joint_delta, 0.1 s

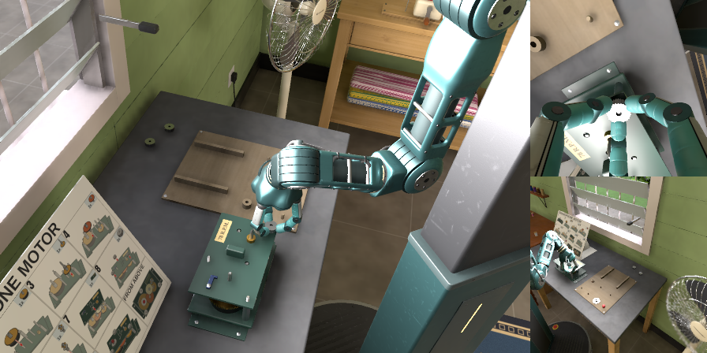R joints -90 -5 118 -43 -110 -101, 152 271 92, 0 0 -100, -100 10 0, 18, tips 0 -17 151, 15 9 152, -15 9 151. Torso joints 751. Base. Camera -434 617 892, 63 -34 -70, -40 -91 9

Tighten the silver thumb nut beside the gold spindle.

R503504500499495497486t500503499i496497498m504498498 B500500500
